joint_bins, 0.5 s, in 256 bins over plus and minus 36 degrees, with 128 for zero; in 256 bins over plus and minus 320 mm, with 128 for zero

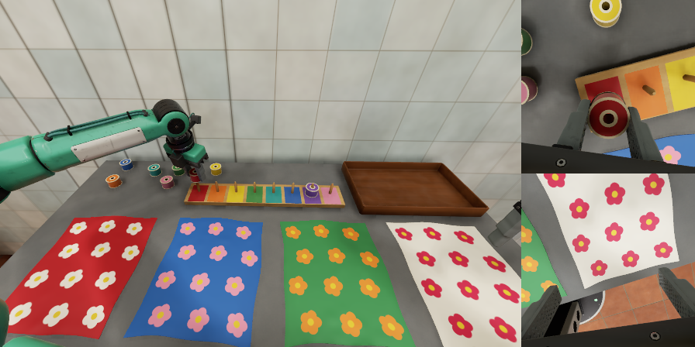R joints 139 76 -122 123 -72 98 -135, 426 -390 211, 0 0 -100, 0 -100 0, 110. L joints 88 58 -85 104 83 -85 31, 613 320 92, 18 -2 -98, -26 -97 -3, 40. Torso joints 524. Base. Head 11 39. Camera 138 17 525, 76 15 -63, 20 -98 0

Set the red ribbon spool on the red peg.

128 128 128 128 128 128 128 255 123 129 127 128 124 133 127 81 128 128 128 128 128 128
